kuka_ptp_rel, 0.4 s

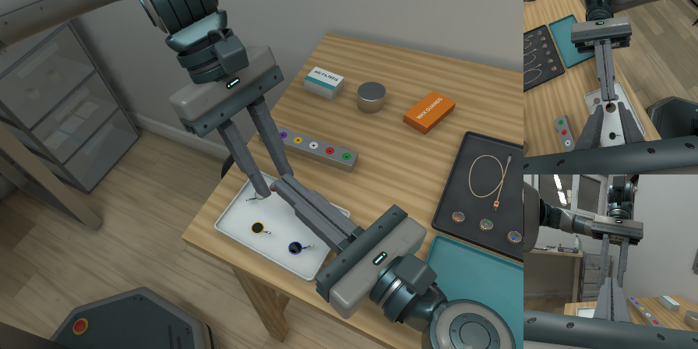R joints 58 29 -62 77 -30 75 -86, 581 9 148, -42 91 0, 91 42 -1, 2. L joints 81 34 -72 117 -98 81 17, 567 37 138, 17 -38 -91, -90 -43 1, 31. Torso joints 623. Camera 538 -269 572, 3 59 -81, 96 -25 -15

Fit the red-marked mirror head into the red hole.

R: PTP_REL {A1 4.34, A2 1.59, A3 -8.40, A4 -0.01, A5 6.61, A6 -2.26, A7 26.78}
R: GRIP(0.0)
L: PTP_REL {A1 3.10, A2 -0.33, A3 1.88, A4 -0.65, A5 3.67, A6 2.20, A7 0.30}
